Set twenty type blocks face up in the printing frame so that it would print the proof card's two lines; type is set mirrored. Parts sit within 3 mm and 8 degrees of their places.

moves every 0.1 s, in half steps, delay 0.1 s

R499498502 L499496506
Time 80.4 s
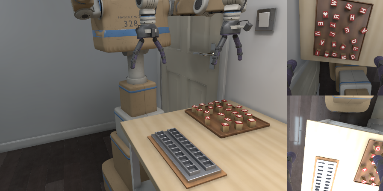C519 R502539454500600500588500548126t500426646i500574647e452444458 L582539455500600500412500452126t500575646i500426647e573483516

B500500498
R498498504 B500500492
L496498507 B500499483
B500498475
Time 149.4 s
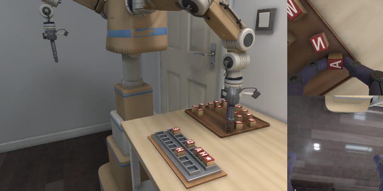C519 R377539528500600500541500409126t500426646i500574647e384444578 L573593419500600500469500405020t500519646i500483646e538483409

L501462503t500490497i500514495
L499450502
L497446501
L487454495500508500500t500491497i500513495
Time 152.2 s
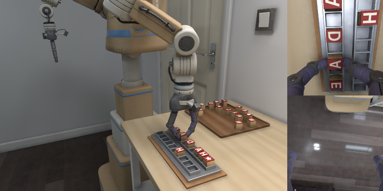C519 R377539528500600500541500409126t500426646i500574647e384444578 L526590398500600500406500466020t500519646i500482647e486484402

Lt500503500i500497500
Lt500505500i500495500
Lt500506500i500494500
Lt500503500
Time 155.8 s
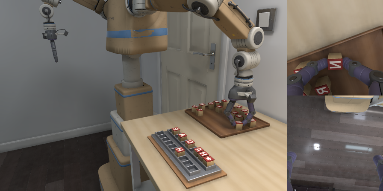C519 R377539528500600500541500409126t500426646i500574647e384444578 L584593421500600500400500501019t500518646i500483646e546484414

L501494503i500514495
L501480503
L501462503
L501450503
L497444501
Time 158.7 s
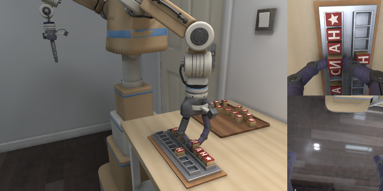C519 R377539528500600500541500409126t500426646i500574647e384444578 L532588382500600500406500465019t500518646i500483646e495481400

L501512503t500498499i500504499
L501506503t500501500i500499500
Lt500503500i500497500
Lt500504500i500495500
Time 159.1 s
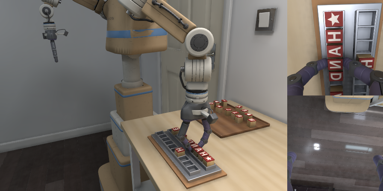C519 R377539528500600500541500409126t500426646i500574647e384444578 L533591382500600500406500465022t500520646i500481646e497483400

hold
Lt500503500
L501494503i500498500
L501486503
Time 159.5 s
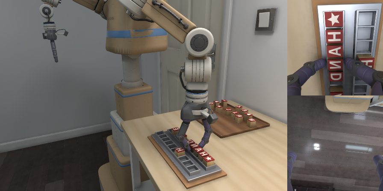C519 R377539528500600500541500409126t500426646i500574647e384444578 L533591382500600500406500465030t500524646i500477646e497483400

L501474503t500501500
L501464503
L502460505t500499500i500501500
L514468516500494500500t500495499i500506499
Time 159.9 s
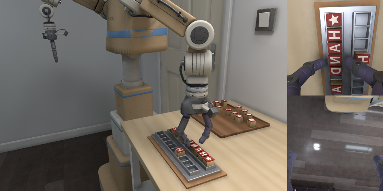C519 R377539528500600500541500409126t500426646i500574647e384444578 L532586382500600500406500465032t500525646i500476646e495481400

L529478531500486500500t500500501i500500501
L552488551500472500500t500500501i500500501
L569492571500462500500t500502500i500498500
L579494587502458501500
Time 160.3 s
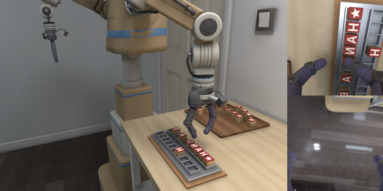C519 R377539528500600500542500409126t500426646i500574647e384444578 L540582390500600500412500452029t500523647i500478647e497479400

L578496594500456500500
L574498598500454500500
L570498601500454500500
L568496604500454500500
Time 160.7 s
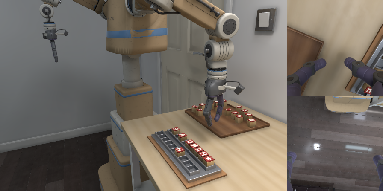C519 R377539528500600500541500409126t500426646i500574647e384444578 L556582409500600500432500426030t500524646i500477646e512480400

L561496605500454500500
L558496610502454501500
L554498610502456501500
L548498617500454500500
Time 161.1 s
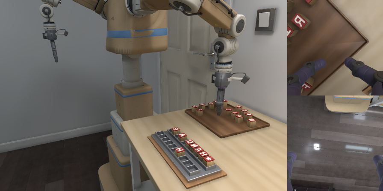C519 R377539528500600500541500409126t500426646i500574647e384444578 L569582431500600500460500408030t500524646i500477646e531482405

L543498618500454500500
L538502620500454500500
L532508617500454500500
L527514615502456501500
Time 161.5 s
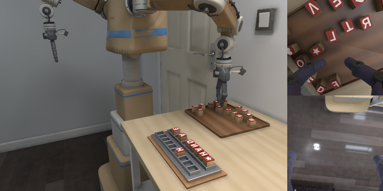C519 R377539528500600500541500409126t500426646i500574647e384444578 L578582455500600499492499400030t500524646i500477646e551483418

L523518606502460501500
L516518584501468498500
L509512558501478498500
L503504529
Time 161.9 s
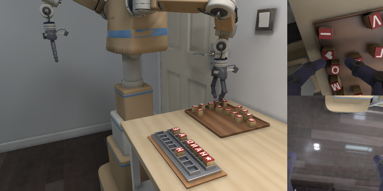C519 R377539528500600500541500409126t500426646i500574647e384445577 L581586474500600500517500401030t500524646i500477646e564486434

L501500512
L501498503500500500500
hold
L502500501
L500510500
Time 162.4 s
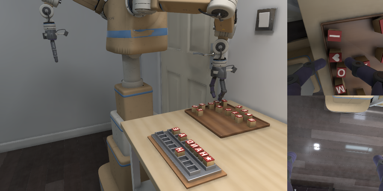C519 R377539528500600500541500409126t500426646i500574647e384445577 L582587477500600500522500402030t500524646i500477646e566487437

L500522500
L501526503500498500500
L499524502t500496500i500504500
L501514503
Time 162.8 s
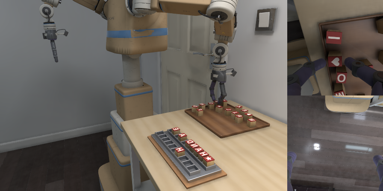C519 R377539528500600500541500409126t500426646i500574647e384445577 L582592477500600500522500403030t500524646i500477646e566489438

L500506500t500496500i500504500
Lt500501500i500501500
Lt500496499i500507498
L501498503t500490497i500515495
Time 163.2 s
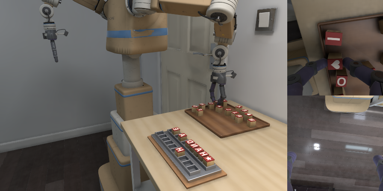C519 R377539528500600500541500409126t500426646i500574647e384445577 L582593477500600500522500403024t500521646i500481646e566490438

Lt500484494i500521491
hold
Lt500486495i500520492
Lt500487495
L499498502i500519492
hold
Li500518493
Lt500488496
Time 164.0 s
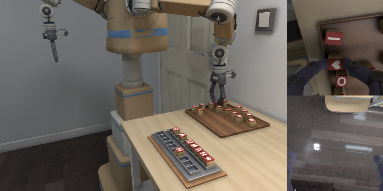C519 R377539528500600500541500409126t500426646i500574647e384445577 L582593477500600500522500403019t500518645i500483646e566490438

hold
L501490503
L501472503
L501456503
L499448502t500489496i500516494
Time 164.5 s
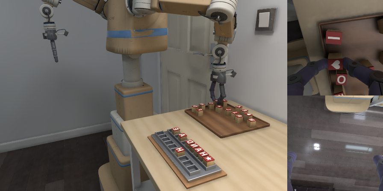C519 R377539528500600500541500409126t500426646i500574647e384445577 L582592477500600500522500403019t500518646i500483646e566489437

L499448493500496500500
L496460473500488500500
L491474444499476502500
L483486415499462502500
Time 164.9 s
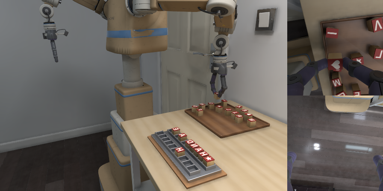C519 R377539528500600500541500409126t500426646i500574647e384445577 L581581474501600500526500403019t500518646i500483646e564484433

L475492395500454500500
L466496382500448500500
L461496383500446500500
L451496385499444502500
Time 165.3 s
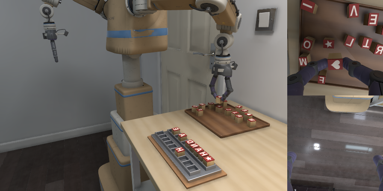C519 R377539528500600500541500409126t500426646i500574647e384445577 L576580453500600501554500416019t500518646i500483646e550482417

L444498389497444501500
L438498392498444499500
L431498398500446500500e383502461
L423498400500444500500
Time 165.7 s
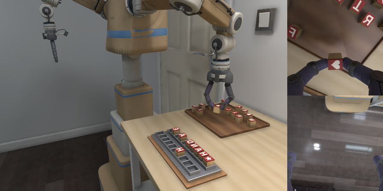C519 R377539528500600500541500409126t500426646i500574647e384444578 L565580429500600500583500443019t500518646i500483646e528481404

L418498409500444500500t500490496i500515495
L411496410497444501500
L408498417497444501500
L403500426498444499500
